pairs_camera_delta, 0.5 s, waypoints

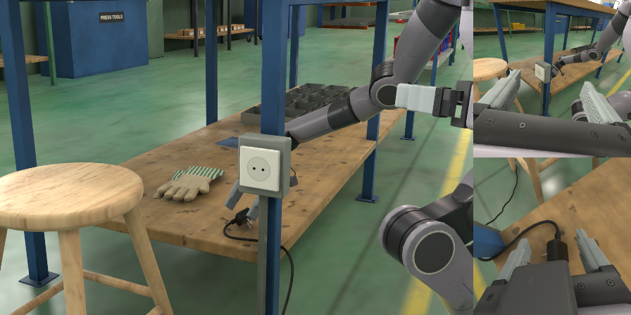R 12 123 1284, -52 83 -19, -64 -22 74, 74. L 248 -71 650, -34 -19 92, 94 1 35, 94. Camera 794, 1 -96 -29

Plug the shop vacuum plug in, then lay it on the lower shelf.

R: position x=+39 y=-57 z=+3 rotation rx=+0.0 ry=+0.0 rz=+0.0
